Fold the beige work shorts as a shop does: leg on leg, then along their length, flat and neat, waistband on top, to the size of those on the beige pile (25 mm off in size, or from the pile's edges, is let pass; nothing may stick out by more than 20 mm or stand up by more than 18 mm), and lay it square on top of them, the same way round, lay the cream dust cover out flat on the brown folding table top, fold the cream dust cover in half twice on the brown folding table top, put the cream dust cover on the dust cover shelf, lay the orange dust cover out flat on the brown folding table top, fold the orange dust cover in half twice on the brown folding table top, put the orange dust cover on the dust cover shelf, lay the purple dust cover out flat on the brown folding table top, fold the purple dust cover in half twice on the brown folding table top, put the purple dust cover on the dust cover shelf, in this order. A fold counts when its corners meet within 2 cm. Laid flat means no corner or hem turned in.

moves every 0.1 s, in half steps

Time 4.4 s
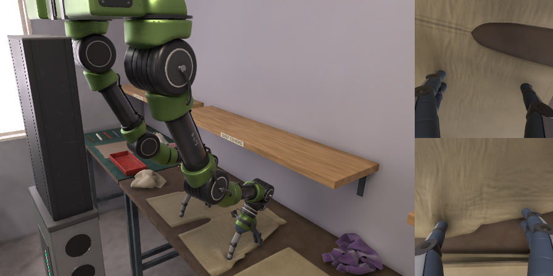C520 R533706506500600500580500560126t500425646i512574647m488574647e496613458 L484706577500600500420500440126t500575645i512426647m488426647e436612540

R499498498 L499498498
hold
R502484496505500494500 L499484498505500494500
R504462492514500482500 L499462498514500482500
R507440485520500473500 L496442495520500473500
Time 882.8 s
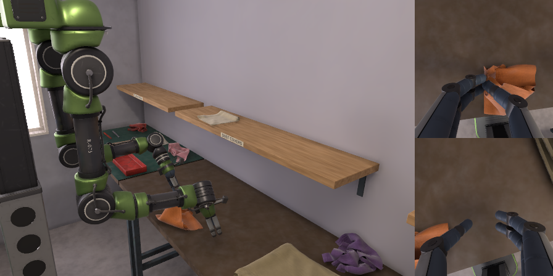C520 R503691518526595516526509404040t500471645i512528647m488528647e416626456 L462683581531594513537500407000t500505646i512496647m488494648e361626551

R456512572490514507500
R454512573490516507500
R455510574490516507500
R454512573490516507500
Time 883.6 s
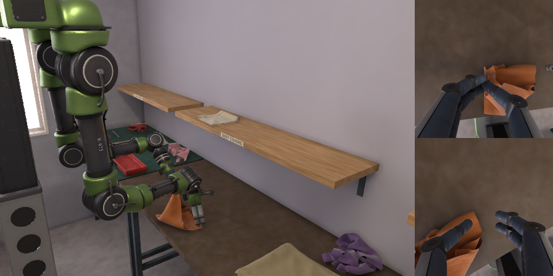C520 R489696541520598500508498400040t500471645i512528647m488528647e421626460 L463683582531594513537500407000t500505646i512496647m488494648e361626551

R456512569492514506500
R468508551494510505500
hold
R491500511
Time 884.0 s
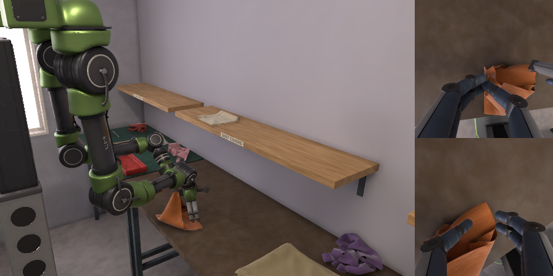C520 R484697549518598495503494400040t500471645i512528647m488528647e425626465 L462683582531594513537500407000t500505646i512496647m488494648e361626551

hold
hold
hold
R497510502500490500500t500504500i500496500m500496500
R496522508499480498500t500504499i500496499m500497499
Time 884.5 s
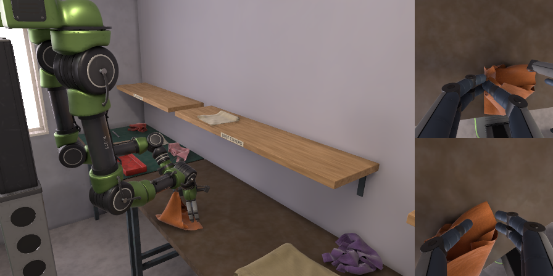C520 R484698549518598495504494400039t500472645i512528647m488527647e425626465 L462683581531594513537500407000t500505646i512496647m488494648e361626551

R494532512499474498500t500503500i500496500m500497500
R494536512499472498500t500504499i500496499m500497499
R496532508500478500500t500509497i500493498m500493498
R498526504t500500501i500500501m500500501
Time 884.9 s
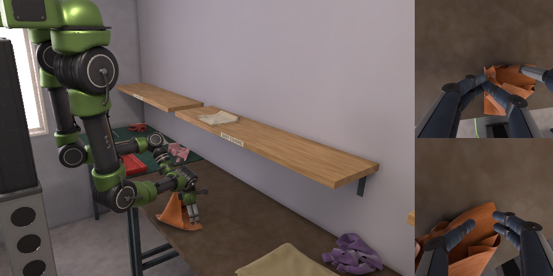C520 R483703551519598497518494402028t500478644i512522646m488522646e427626468 L462683582531594513537500407000t500505646i512496647m488494648e361626551

R498522501i500502501m500502501
R499520498t500495502
R499520498m500501500
R499518498
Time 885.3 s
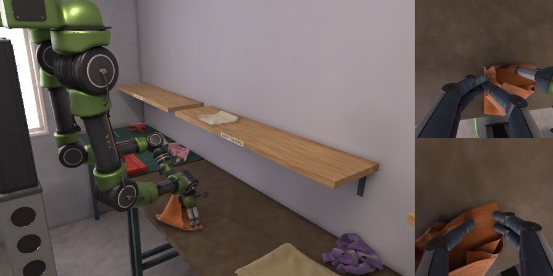C520 R483707551518598497520494402032t500475646i512524647m488524647e428625469 L462683582531594513537500407000t500505646i512496647m488494648e361626551

R500512500
hold
hold
hold
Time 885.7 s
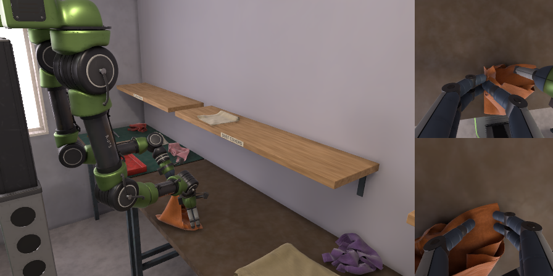C520 R483708552518598498520494402031t500476645i512524647m488524647e428625469 L462683581531594513537500407000t500505646i512496647m488494648e361626551

Rt500503500i500495500m500496500
Rt500511500i500488500m500488500
Rt500502499i500497499m500498499
Rt500506498i500495498m500494498
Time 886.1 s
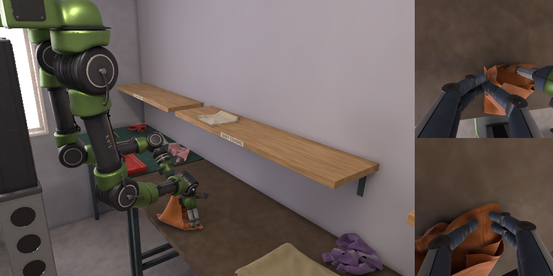C520 R484708552518598498520494402020t500481645i512517646m488520646e428625469 L462683582531594513537500407000t500505646i512496647m488494648e361626551

Rt500508498i500494498m500492498
hold
hold
Rt500503499m500494499
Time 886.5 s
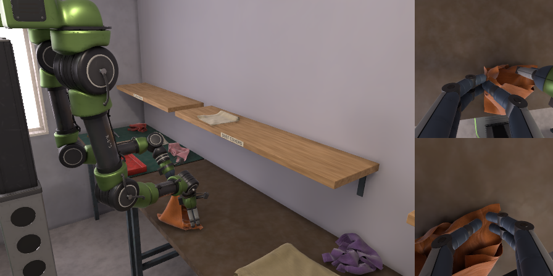C520 R484708551519598498520494402007t500489643i512511645m488515645e428625469 L462683581531594513537500407000t500505646i512496647m488494648e361626551

Rt500503499i500497499
Rm500495499
R497502500
Rt500502500
Rm500496500
Ri500498500
hold
R497500500t500502500m500495499
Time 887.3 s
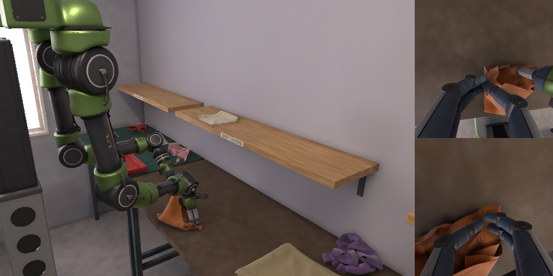C520 R484708551518598497520494402001t500492643i512509645m488512645e428625469 L462683581531594513537500407000t500505646i512496647m488494648e361626551

Ri500498500
R497498500m500495499
Rt500502499
Rt500501500
R499500498t500500501i500499500m500498500
Rt500499501i500500501m500499500
R499500498t500498501
Rt500499500
Rt500504498i500496498m500496499
Rt500510496i500492497m500492498
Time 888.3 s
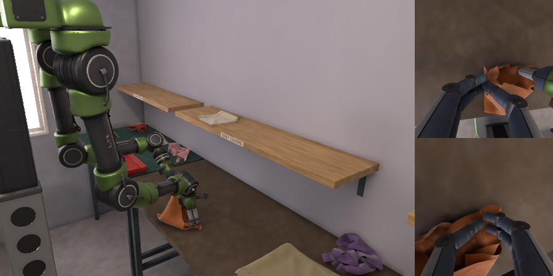C520 R483708551518598498520494402000t500492643i512507645m488509645e428625469 L462683582531594513537500407000t500505646i512496647m488494648e361626551

Rt500511495i500491496m500490496
hold
Rt500507497i500493498m500493497
R499498498i500494498
R499490498
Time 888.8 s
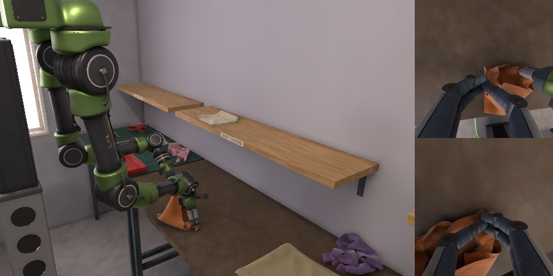C520 R483708551518598498520494402000t500497642i512504644m488505644e428625469 L462683582531594513537500407000t500505646i512496647m488494648e361626551

R499480498t500507497i500494497m500493498
R499470498
R499466498i500493497
R499464498t500508496m500493497
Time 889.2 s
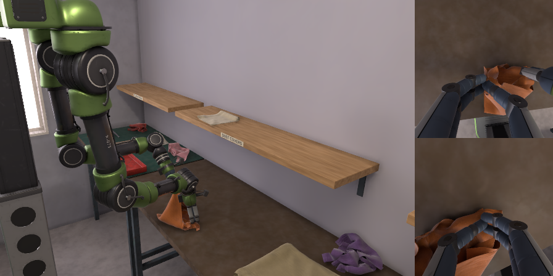C520 R483704551518598498520494402000t500497642i512504644m488504645e427626468 L462683582531594513537500407000t500505646i512496647m488494648e361626551

R499466498
R499476498i500493497
hold
hold
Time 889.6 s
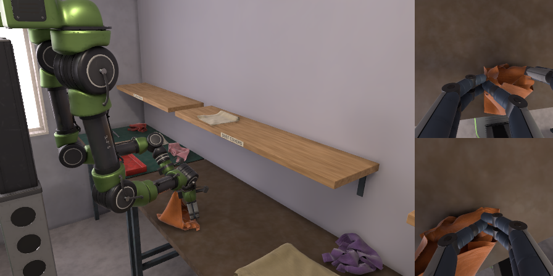C520 R483700551518598498520494402000t500497642i512504645m488504645e427626467 L462683582531594513537500407000t500505646i512496647m488494648e361626551

R499496498
hold
hold
R496494498t500507497
R494490499t500499499i500501499m500501499
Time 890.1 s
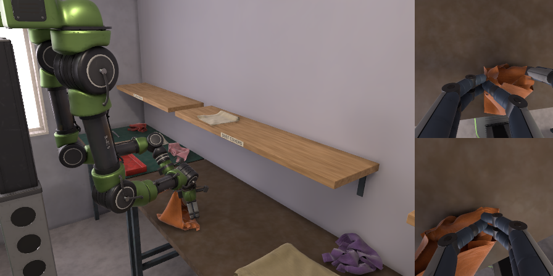C520 R483699551518598498520494402000t500497642i512504645m488504645e426626467 L462683582531594513537500407000t500505646i512496647m488494648e361626551

R493488500t500482503i500516502m500515502
R493486500t500472503i500530502m500523502
R492486499t500473503m500528502
R492486499t500481501i500519501
